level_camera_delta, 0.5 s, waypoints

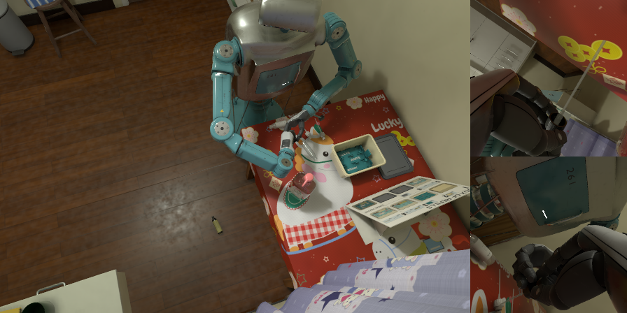R 290 1213 577, 47 78 41, -6 -43 90, 8, tips 15 32 125, 22 56 127, 4 54 126. L 304 1232 591, -17 0 -99, 89 -43 -15, 17, tips 15 -31 125, 21 -64 126, 5 -62 126. Base. Camera 2061, 3 93 38, 100 -3 0

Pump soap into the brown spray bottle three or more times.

R500501500500500500492t502522492i498485493m500495496 L500499500500500500485t502488497i500509498m500505497 B500500500
